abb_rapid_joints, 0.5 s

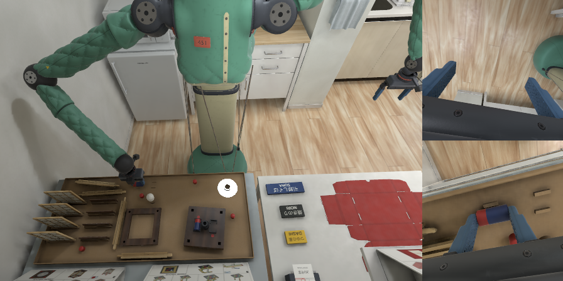R joints 39 70 -86 114 52 -58 53, 476 -411 32, 0 0 -100, -3 100 0, 49. L joints 26 127 -90 114 115 -28 -29, 150 848 316, 0 0 -100, 0 -100 0, 110. Torso joints 943. Base. Camera 983 24 1146, -57 -4 -82, -2 100 -3
T_ROB_R: MoveAbsJ [38.8,69.6,-86.4,114.1,51.8,-58.5,53.3], vmax, fine, tool0;
T_ROB_R: g_MoveTo 49.0;
T_ROB_L: MoveAbsJ [25.7,126.8,-90.4,113.7,115.5,-28.3,-28.7], vmax, fine, tool0;
T_ROB_L: g_MoveTo 110.0;
Set_torso [942.8];
Set_base [0.0,0.0,0.0];

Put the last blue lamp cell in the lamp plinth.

T_ROB_R: MoveAbsJ [39.7,70.9,-85.6,116.4,52.9,-60.4,52.8], vmax, fine, tool0;
T_ROB_R: g_MoveTo 39.0;
T_ROB_L: MoveAbsJ [25.7,126.8,-90.5,113.7,115.5,-28.3,-28.8], vmax, fine, tool0;
